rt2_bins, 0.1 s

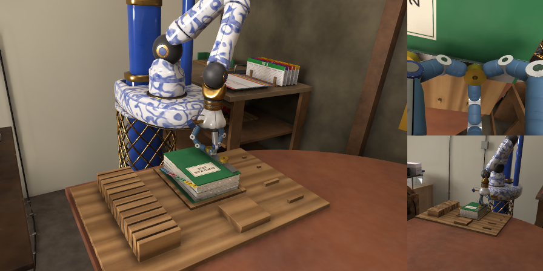R 374 3 89, 0 0 -100, -95 30 0, 23, tips 0 -20 132, 17 10 132, -17 9 132. Base. Camera 1111 -516 524, -77 51 -39, 53 84 6

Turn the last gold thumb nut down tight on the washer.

0 128 128 128 128 128 171 211 128 128 128 128 128 128 128 128 128 128 128 128
